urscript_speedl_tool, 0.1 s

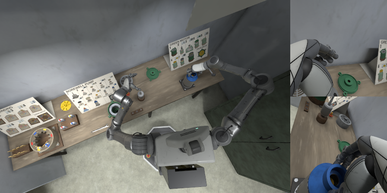R 399 1214 546, 1 100 0, -100 1 7, 47, tips 13 16 134, 26 79 135, 7 81 136, -11 45 63. L -71 1146 455, 73 64 24, 32 -1 -95, 104, tips 8 15 130, 25 -117 132, 7 -117 133, -12 -118 128. Base. Camera 1436, -1 96 28, 100 1 0

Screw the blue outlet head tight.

speedl(in_tool([-0.001, 0.011, 0.001, -0.02, 0.00, 1.85]), a=5) # right
rq_move(175) # right
set_thumb([-0.009, -0.003, 0.002]) # right
set_index([0.000, 0.000, 0.000]) # right
set_middle([0.000, 0.000, 0.000]) # right
set_ring([0.000, 0.000, 0.000]) # right
speedl(in_tool([0.003, 0.002, 0.002, 0.00, 0.00, 0.00]), a=5) # left
rq_move(0) # left
set_thumb([0.000, 0.000, 0.000]) # left
set_index([0.000, 0.000, 0.000]) # left
set_middle([0.000, 0.000, 0.000]) # left
set_ring([0.000, 0.000, 0.000]) # left
set_base([0.000, 0.000, 0.00])
